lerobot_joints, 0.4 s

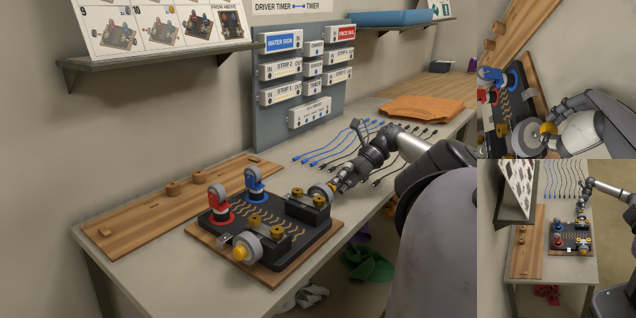R joints 126 138 71 98 -58 -92 62, 249 -427 51, 35 94 -3, 47 -20 -86, 16, tips 12 24 104, 19 51 105, 5 55 105, -8 36 47. Torso joints 703. Base. Camera 154 268 426, 40 -82 -40, -91 -42 -5
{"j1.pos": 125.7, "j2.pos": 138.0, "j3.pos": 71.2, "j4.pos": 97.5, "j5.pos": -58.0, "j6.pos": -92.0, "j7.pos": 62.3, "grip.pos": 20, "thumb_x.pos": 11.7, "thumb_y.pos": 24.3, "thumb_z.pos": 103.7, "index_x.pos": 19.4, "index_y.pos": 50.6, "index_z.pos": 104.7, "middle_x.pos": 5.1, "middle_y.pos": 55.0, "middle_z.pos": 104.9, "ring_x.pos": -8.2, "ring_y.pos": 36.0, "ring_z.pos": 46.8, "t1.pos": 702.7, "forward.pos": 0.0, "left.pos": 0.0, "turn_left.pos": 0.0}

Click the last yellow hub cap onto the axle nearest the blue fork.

{"j1.pos": 124.1, "j2.pos": 139.4, "j3.pos": 70.3, "j4.pos": 99.4, "j5.pos": -56.2, "j6.pos": -90.1, "j7.pos": 62.9, "grip.pos": 1, "thumb_x.pos": 13.2, "thumb_y.pos": 38.8, "thumb_z.pos": 99.1, "index_x.pos": 19.1, "index_y.pos": 44.6, "index_z.pos": 102.5, "middle_x.pos": 5.0, "middle_y.pos": 47.2, "middle_z.pos": 101.9, "ring_x.pos": -8.2, "ring_y.pos": 35.8, "ring_z.pos": 47.0, "t1.pos": 703.5, "forward.pos": -0.1, "left.pos": -0.1, "turn_left.pos": 0.0}
